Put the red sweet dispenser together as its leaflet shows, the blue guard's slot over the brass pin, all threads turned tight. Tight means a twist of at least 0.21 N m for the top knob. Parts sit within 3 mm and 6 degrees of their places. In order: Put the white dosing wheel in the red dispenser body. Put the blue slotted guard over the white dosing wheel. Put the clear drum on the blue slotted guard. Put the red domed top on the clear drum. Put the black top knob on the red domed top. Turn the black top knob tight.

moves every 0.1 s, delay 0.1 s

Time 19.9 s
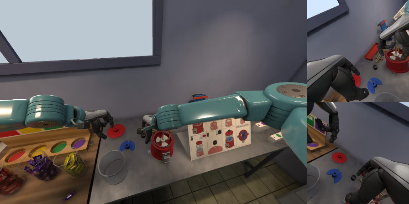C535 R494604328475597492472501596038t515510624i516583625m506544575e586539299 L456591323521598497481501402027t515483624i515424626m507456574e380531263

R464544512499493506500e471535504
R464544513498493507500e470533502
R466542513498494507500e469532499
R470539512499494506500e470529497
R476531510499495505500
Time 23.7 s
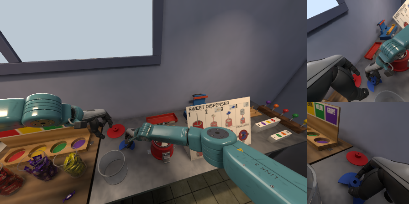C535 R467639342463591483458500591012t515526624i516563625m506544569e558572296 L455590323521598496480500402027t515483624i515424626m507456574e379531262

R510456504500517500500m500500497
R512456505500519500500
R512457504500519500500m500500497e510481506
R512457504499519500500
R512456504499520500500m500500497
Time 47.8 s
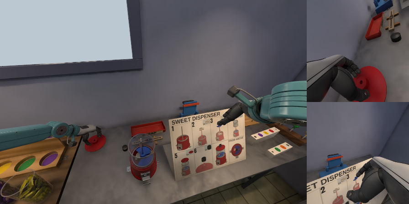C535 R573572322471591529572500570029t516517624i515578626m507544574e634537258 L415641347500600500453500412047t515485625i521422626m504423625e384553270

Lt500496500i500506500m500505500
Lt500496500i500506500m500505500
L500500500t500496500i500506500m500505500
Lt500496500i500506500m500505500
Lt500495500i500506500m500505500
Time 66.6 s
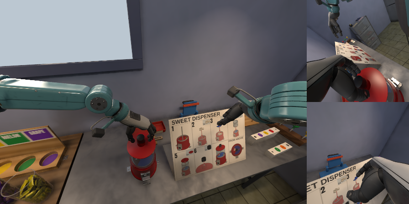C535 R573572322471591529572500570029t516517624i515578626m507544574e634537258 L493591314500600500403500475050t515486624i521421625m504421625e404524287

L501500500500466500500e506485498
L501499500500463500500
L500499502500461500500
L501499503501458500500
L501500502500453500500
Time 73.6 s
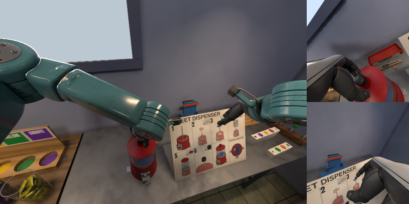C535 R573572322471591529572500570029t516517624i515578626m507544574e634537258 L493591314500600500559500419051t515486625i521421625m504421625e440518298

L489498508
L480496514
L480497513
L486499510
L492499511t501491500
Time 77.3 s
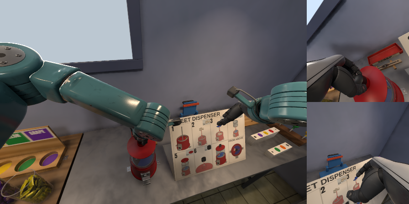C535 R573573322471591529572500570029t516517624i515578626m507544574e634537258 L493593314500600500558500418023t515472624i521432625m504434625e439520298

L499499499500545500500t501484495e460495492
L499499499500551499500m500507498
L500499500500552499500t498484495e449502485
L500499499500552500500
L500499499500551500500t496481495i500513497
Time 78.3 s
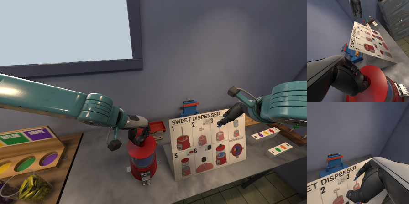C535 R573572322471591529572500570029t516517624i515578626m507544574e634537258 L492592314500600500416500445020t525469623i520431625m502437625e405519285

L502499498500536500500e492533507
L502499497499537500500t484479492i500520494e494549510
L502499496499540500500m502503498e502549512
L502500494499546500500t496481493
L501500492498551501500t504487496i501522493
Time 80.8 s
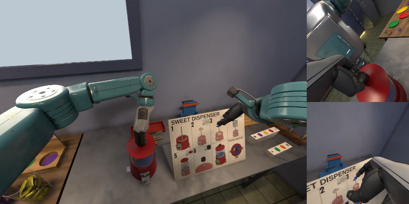C535 R573572322471591529572500570029t516517624i515578626m507544574e633537258 L495592315502600500520500598013t514467623i521430626m504447621e444539302

L491501500500536502500e517486498
L490501501501534503500e516486498
L490501503501529503500e511486497
L491500504501518502500
L491500504501508502500
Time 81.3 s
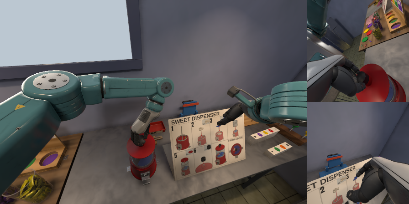C535 R573573322471591529572500570029t516517624i515578626m507544574e633537259 L495592314502600499568500574013t516467623i520430626m504448621e451533302

hold
hold
hold
L491501505501523502500
L492501505501541502500e504492498
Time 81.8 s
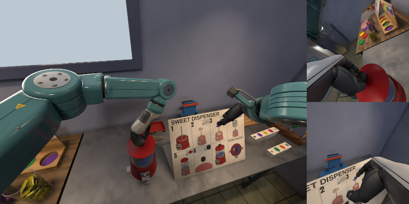C535 R573573322471591529572500570029t516517624i515578626m507544574e633537259 L495592314502600499577499564014t517467624i520429626m504448620e452532302

L492500505501534502500
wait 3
Lt501484494i500517495m500498501
Lt500494498i500506499m500499500
Lt500501500i500499500
Lt500501500i500499500m500498500
Lt500501500i500498500m500497501
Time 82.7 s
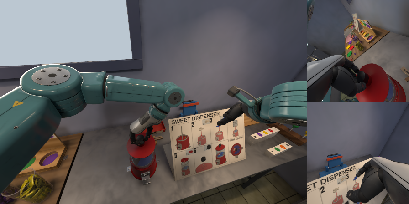C535 R573572322471591529572500570029t516517624i515578626m507544574e634537259 L494592313501600498592499538016t516469624i520426626m504449620e453530301

Lt500502500i500498500m500496501
Lt500506500i500495500m500489502
Lt500513501i501492500m499476504
Lt499513500i501492499m500473504
Lt499510500i501497499m501472505
Li500501499m502474502
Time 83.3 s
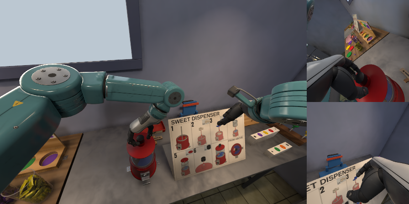C535 R573572322471591529572500570029t516517624i515578626m507544574e634537258 L493592315500600499592500539047t515483624i521418625m504424624e453530301

Li500504500m501494501
L502500499500497500500m500504500
L500500500500478500500m499509500
L499500501500457500500e494508502
L499500501500446500500m500502501
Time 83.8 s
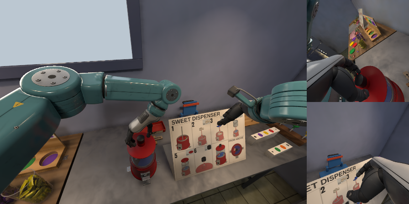C535 R573572322471591529572500570029t516517624i515578626m507544574e634537258 L493592315501600500577500564049t515485624i521422625m504421625e452532301

L499501500500444501500e478506501
L498500500500444500500
L498500500500444500500e462502499
L499500499499444500500e457499496
L499500499499444500500
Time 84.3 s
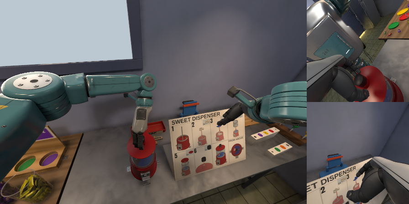C535 R573572322471591529572500570029t516517624i515578626m507544574e634537258 L493592315500600500487500599048t515485624i521422625m504422626e436534301

L499500499500444500500e449494488
L499500499500444500500
L499499499500444499500e454485481
L499500498500445499500
L500499498500455499500e472477480
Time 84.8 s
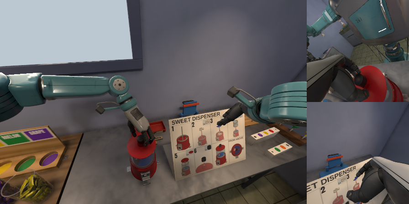C535 R573572322471591529572500570029t516517624i515578626m507544574e634537258 L492592315499600500409499542048t515485624i521422625m504422626e413528293

L500499498500468499500
L500500499500483499500
L500500500
L500500500500499500500
hold
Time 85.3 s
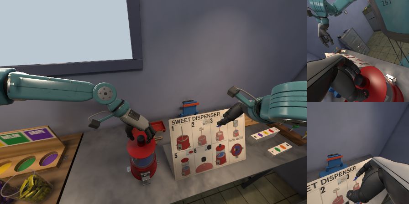C535 R573572322471591529572500570029t516517624i515578626m507544574e634537258 L492592314501600499401501512048t515485624i521422625m504422626e408522289

hold
hold
Lt500495501i500505500m500506500
hold
Li500505500m500506500
Lt500495500i500505500m500506500
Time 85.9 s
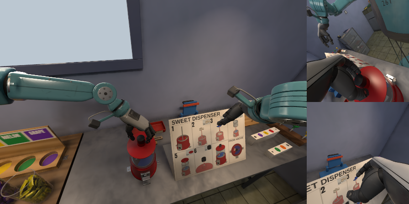C535 R573572322471591529572500570029t516517624i515578626m507544574e634537258 L492592314500600499401500512040t515481625i521426625m504427626e408522289

Lt500495500i500505500m500506500
Lt500495500i500505500m500506500
Lt500495500i500505500m500501500
Lt500494500i500500499m500500499
Lt500494500i500499500
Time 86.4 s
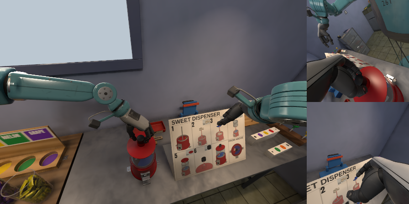C535 R573572322471591529572500570029t516517624i515578626m507544574e634537258 L492592314500600499401500512028t515475625i521432626m504432626e408522289

Lt500498499i500502499m500502499
Lt501490497i500510498m500506498
Lt502481494i499517496m500510497
Lt502475491i499519494m500511496
Lm500510497
L499500501500512500500
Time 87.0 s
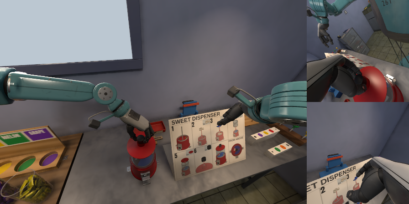C535 R573572322471591529572500570029t516517624i515578626m507544574e634537258 L492592314500600499401500513023t515471624i521433625m504433625e408522289

L499500501501533500500m501509497e514522514
L500500502500549500500
L500500501500556500500e539521522
L499500500500557500500t493477492i500520494e547512520
L500500501500557500500t489479492
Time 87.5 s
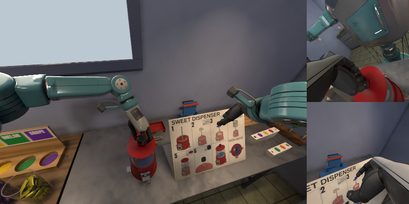C535 R573572322471591529572500570029t516517624i515578626m507544574e634537258 L492592315501600500439501579019t527468623i521432625m503434625e423532298

L500500501500554500500e549505512
L502499502501548500500t485481493m501509497
L504499503501542500500
L506499503501538500500t483486494i499512496m501511496e533499502
L507498502501529500500t492486494m501509497e525496500
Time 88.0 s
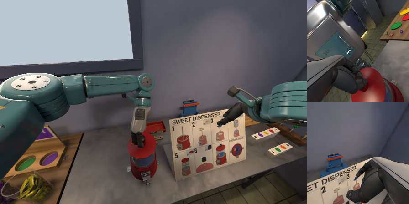C535 R573572322472591529572500570029t516517624i515578626m507544574e635537258 L491593315500600498517502599007t525459621i521441623m503434625e443535302

L508498501501515500500t493486494i499512496m501511497
hold
hold
L507499501502500499500
hold
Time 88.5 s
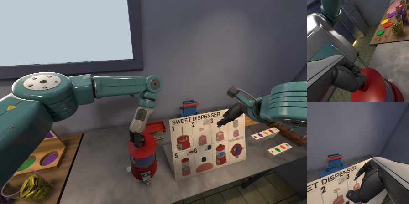C535 R574572322471591529572500570029t516517624i515578626m507544574e635537258 L491593315499600499530502595001t527454619i521441624m503435626e445534302

hold
Lt493493497
Lt493502501i499505498m501505498
Lt491520505i500491501m501494499
L507499501t490531506i500483501m501489499
Lt489533505i500482501m501488500
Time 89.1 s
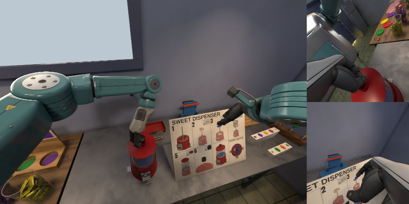C535 R574572322471591529572500570029t516517624i515578626m507544574e634537258 L492592315500600499530501595013t529459620i521432625m504430625e445534302

Lt487534504
Lt490515500i500496500m500496500
Lt496501500
L499500500500497500500t499495500
L500500500500483500500
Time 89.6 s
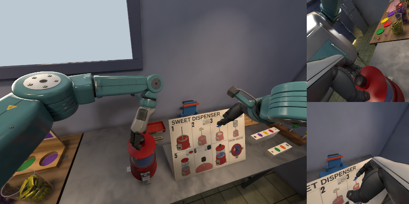C535 R573572322471591529572500570029t516517624i515578626m507544574e634537258 L493592315500600500529500596051t514488624i521421625m504421625e445534302

L500500500500467500500e477499499
L498500500500458500500
L498500500500457500500
L499500500499462500500e467497494
L500499500499470500500
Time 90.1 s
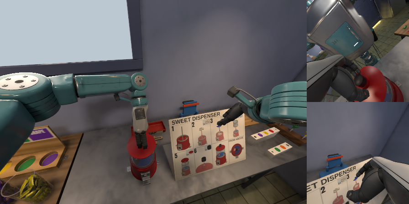C535 R573572322471591529572500570029t516517624i515578626m507544574e634537258 L492592315500600500464500593049t515485624i521421625m504421625e430534300

L500499500500483500500
L500500500500494499500
L500500500
hold
hold
Lt500495500i500505500m500505500
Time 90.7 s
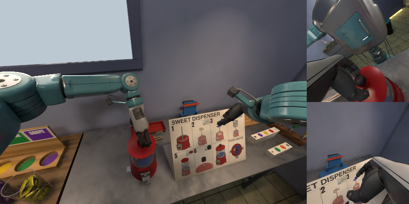C535 R573572322471591529572500570029t516517624i515578626m507544574e634537258 L492592315500600499450501587049t515485624i521421625m504421625e426533299

hold
Li500505500m500505500
Lt500496500i500505500m500505500
Lt500496500i500505500m500505500
Lt500496500i500505500m500505500
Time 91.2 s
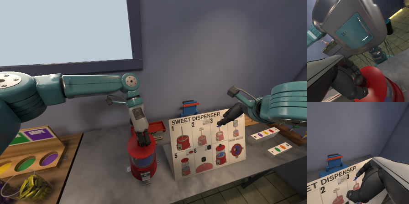C535 R573572322471591529572500570029t516517624i515578626m507544574e634537258 L492592315501600499450501587035t515479624i521429625m504429625e426533299

Lt500496500i500505500m500505500
Lt500496500i500499500m500505500
Lt500496500i500499500m499500500
Lt500495500m500499500
Lt500495500
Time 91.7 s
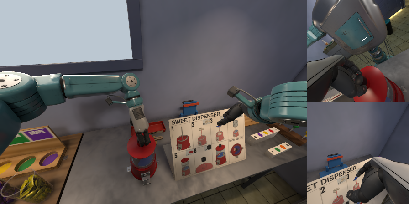C535 R573572322471591529572500570029t516517624i515578626m507544574e634537258 L492592315501600499450501587028t515473625i521430626m504432626e426533299

Lt500496499i500504499m500503499
Lt501487496i499511498m500507498
Lt502478493i499516496m500510497
L500500500500508500500t502476491i499516495m501510496
L500500500500523500500t502475491i499517495m501510497
L501500500500535500500e531502506
L501500500500540500500
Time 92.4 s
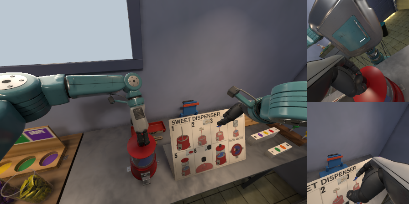C535 R573572322471591529572500570029t516517624i515578626m507544574e634537258 L493592315501600499469501595022t519471624i521432625m504434625e433534301

L499500500501540500500t496476491
L498500500501540501500t492477491i500518494e530499502
L499500500501532501500t489477491
L501500501500517501500t488478492i500516495
hold
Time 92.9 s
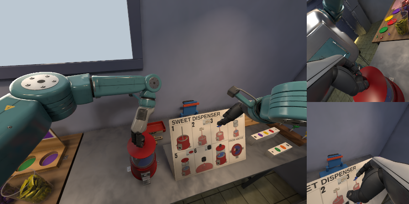C535 R573572322471591529572500570029t516517624i515578626m507544574e634537258 L493592315500600500528500596019t526468623i521434625m503435625e445534302

Lt485480492m501510496
hold
L504499499501504499500t487481492i499512496m501512495
L504499499501520499500e511495499
L505499499500534499500t486481492e518493498
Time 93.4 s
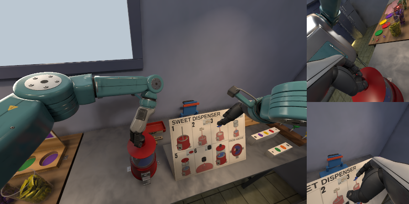C535 R573572322471591529572500570029t516517624i515578626m507544574e634537258 L492592315500600500536500593017t523467623i522436624m503433625e447534302

L505499499500528500500e515497499
L506499498t495481493i499511496m501510496e506499499
L507499497500503499500
hold
hold
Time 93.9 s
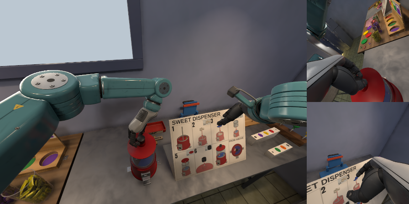C535 R573572322471591529572500570029t516517624i515578626m507544574e634537258 L492593316499600500563501578012t525463622i522439624m503433625e451533301

Lt496492497i499505498m501505498
Lt499500500i500501500m500501500
Lt500501500i500499500m500499500
Lt499502500i500499500m500499500
Lt498502500i499499500m500498500
Lt498503500i499499500m500498500
